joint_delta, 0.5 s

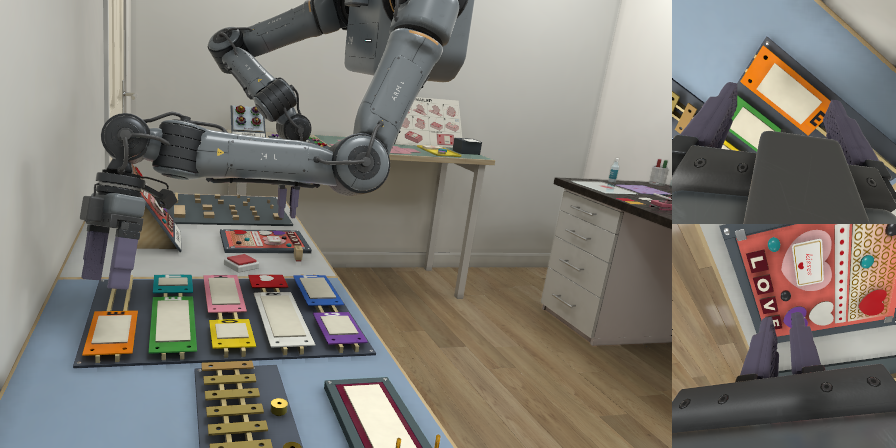R joints 67 24 -120 125 -69 -39 -80, 197 -113 894, 0 0 -100, 100 0 0, 18. L joints 19 16 -6 80 1 -91 26, 566 390 927, 13 30 -95, 45 -87 -21, 94. Torso joints 637. Base. Camera 475 1272 1276, -27 -92 -27, -96 25 10

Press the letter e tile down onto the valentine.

R667396542496484691598572 L500500501502500498499500 T498 B500500500
